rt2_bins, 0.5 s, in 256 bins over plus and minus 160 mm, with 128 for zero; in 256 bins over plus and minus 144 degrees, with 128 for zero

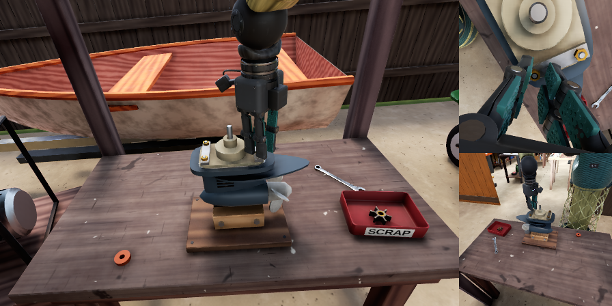R 682 -284 266, 0 0 -100, 87 -49 0, 18. Base. Camera 236 -330 553, 80 20 -56, 20 -98 -7

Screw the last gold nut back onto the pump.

0 128 129 126 128 128 181 213 128 128 128
